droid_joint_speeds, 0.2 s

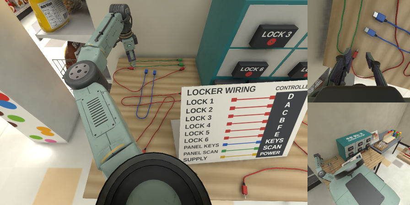R joints -38 89 79 53 -88 -95 57, 893 116 66, 3 -10 -99, -95 -31 0, 40. Torso joints 604. Base. Head 0 53. Camera 230 0 565, 60 0 -80, 0 -100 0

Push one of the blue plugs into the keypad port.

[-0.29, -0.06, -0.01, 0.85, -0.04, 0.23, -1.81, 0.66, 0.006, 0.000, 0.000, 0.00, 0.00, 0.00]
